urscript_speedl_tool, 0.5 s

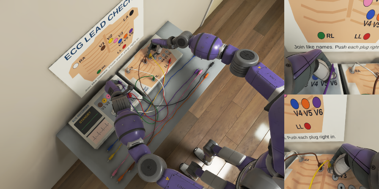R 38 994 531, -44 80 -40, -63 4 78, 0, tips 12 37 124, 17 56 125, 7 45 63, -10 44 55. L -131 979 358, 27 82 51, 88 1 -48, 0, tips 16 -37 124, 16 -57 125, 6 -44 63, -10 -42 56. Base. Camera 1054, -1 96 29, 100 1 0

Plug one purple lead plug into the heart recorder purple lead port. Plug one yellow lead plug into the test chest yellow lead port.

speedl(in_tool([-0.013, -0.001, 0.017, 0.00, 0.00, 0.00]), a=5) # right
rq_move(254) # right
set_thumb([0.003, 0.000, -0.002]) # right
set_index([0.000, 0.000, 0.000]) # right
set_middle([0.000, 0.000, 0.000]) # right
set_ring([0.000, 0.000, 0.000]) # right
speedl(in_tool([-0.010, 0.002, 0.013, 0.00, 0.00, 0.00]), a=5) # left
rq_move(255) # left
set_thumb([0.000, 0.000, 0.000]) # left
set_index([0.000, 0.000, 0.000]) # left
set_middle([0.000, 0.000, 0.000]) # left
set_ring([0.000, 0.000, 0.000]) # left
set_base([0.000, 0.000, 0.000])
